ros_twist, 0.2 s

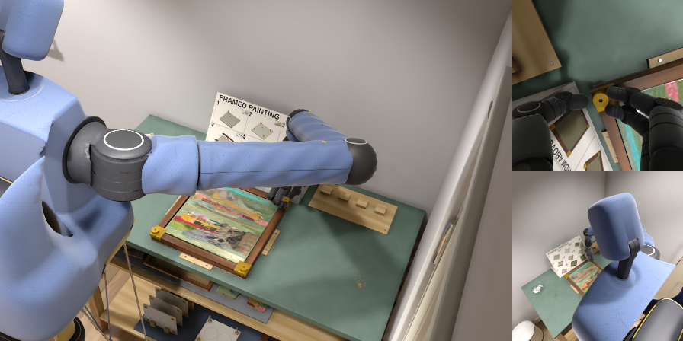R 710 -422 48, 0 0 -100, -92 39 0, 25, tips 0 -25 158, 15 23 160, -15 23 160. Base. Camera -650 -860 1571, 66 27 -70, 43 -90 5

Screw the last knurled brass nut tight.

twist: {linear: {x: 0.006, y: 0.005, z: -0.003}, angular: {x: 0.00, y: 0.00, z: 1.88}}
gripper: {position: 0.024}
thumb: {thumb_x: 0.000, thumb_y: 0.000, thumb_z: 0.000}
index: {index_x: 0.000, index_y: 0.000, index_z: 0.000}
middle: {middle_x: 0.000, middle_y: 0.000, middle_z: 0.000}
cmd_vel: {linear: {x: 0.000, y: 0.000}, angular: {z: 0.00}}
